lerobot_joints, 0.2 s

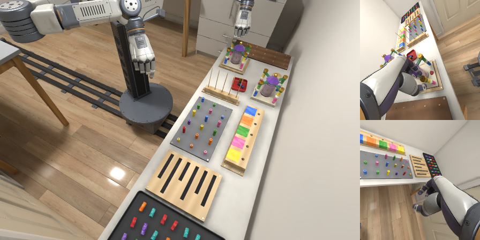R joints 97 54 -92 130 -121 90 -89, 485 -193 1010, 0 1 -100, 97 -26 0, 17, tips 15 24 125, 15 69 126, 6 43 74, -10 40 66, -22 39 60. L joints 100 93 -110 113 109 -51 -41, 430 385 921, 0 0 -100, -63 78 0, 15, tips 15 -26 125, 15 -67 125, 6 -43 73, -10 -40 65, -22 -40 57. Torso joints 675. Base. Camera 1014 -471 1517, -44 38 -81, 61 79 4
{"right_j1.pos": 97.4, "right_j2.pos": 54.0, "right_j3.pos": -92.3, "right_j4.pos": 130.3, "right_j5.pos": -121.4, "right_j6.pos": 90.4, "right_j7.pos": -88.9, "right_grip.pos": 18, "right_thumb_x.pos": 15.2, "right_thumb_y.pos": 23.9, "right_thumb_z.pos": 124.7, "right_index_x.pos": 15.2, "right_index_y.pos": 69.2, "right_index_z.pos": 125.5, "right_middle_x.pos": 6.5, "right_middle_y.pos": 43.5, "right_middle_z.pos": 74.3, "right_ring_x.pos": -9.6, "right_ring_y.pos": 40.5, "right_ring_z.pos": 65.8, "right_little_x.pos": -21.7, "right_little_y.pos": 39.3, "right_little_z.pos": 59.8, "left_j1.pos": 100.2, "left_j2.pos": 92.7, "left_j3.pos": -110.4, "left_j4.pos": 112.6, "left_j5.pos": 109.0, "left_j6.pos": -50.6, "left_j7.pos": -40.8, "left_grip.pos": 15, "left_thumb_x.pos": 14.6, "left_thumb_y.pos": -25.6, "left_thumb_z.pos": 124.6, "left_index_x.pos": 15.4, "left_index_y.pos": -67.4, "left_index_z.pos": 125.3, "left_middle_x.pos": 6.4, "left_middle_y.pos": -43.0, "left_middle_z.pos": 72.6, "left_ring_x.pos": -9.8, "left_ring_y.pos": -39.6, "left_ring_z.pos": 64.6, "left_little_x.pos": -21.7, "left_little_y.pos": -39.6, "left_little_z.pos": 56.7, "t1.pos": 675.4, "forward.pos": 0.0, "left.pos": 0.0, "turn_left.pos": 0.0}

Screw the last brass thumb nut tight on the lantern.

{"right_j1.pos": 97.5, "right_j2.pos": 53.9, "right_j3.pos": -92.2, "right_j4.pos": 130.2, "right_j5.pos": -121.2, "right_j6.pos": 90.6, "right_j7.pos": -89.0, "right_grip.pos": 18, "right_thumb_x.pos": 15.3, "right_thumb_y.pos": 24.0, "right_thumb_z.pos": 124.8, "right_index_x.pos": 15.1, "right_index_y.pos": 68.9, "right_index_z.pos": 125.5, "right_middle_x.pos": 6.3, "right_middle_y.pos": 43.2, "right_middle_z.pos": 73.9, "right_ring_x.pos": -9.6, "right_ring_y.pos": 40.6, "right_ring_z.pos": 65.8, "right_little_x.pos": -21.5, "right_little_y.pos": 39.1, "right_little_z.pos": 59.1, "left_j1.pos": 98.8, "left_j2.pos": 96.1, "left_j3.pos": -109.0, "left_j4.pos": 120.5, "left_j5.pos": 89.0, "left_j6.pos": -45.2, "left_j7.pos": -8.5, "left_grip.pos": 15, "left_thumb_x.pos": 14.8, "left_thumb_y.pos": -26.0, "left_thumb_z.pos": 124.2, "left_index_x.pos": 14.9, "left_index_y.pos": -67.2, "left_index_z.pos": 125.3, "left_middle_x.pos": 6.2, "left_middle_y.pos": -43.2, "left_middle_z.pos": 73.8, "left_ring_x.pos": -9.8, "left_ring_y.pos": -39.8, "left_ring_z.pos": 66.1, "left_little_x.pos": -21.6, "left_little_y.pos": -39.6, "left_little_z.pos": 58.2, "t1.pos": 674.1, "forward.pos": 0.1, "left.pos": 0.1, "turn_left.pos": 0.0}
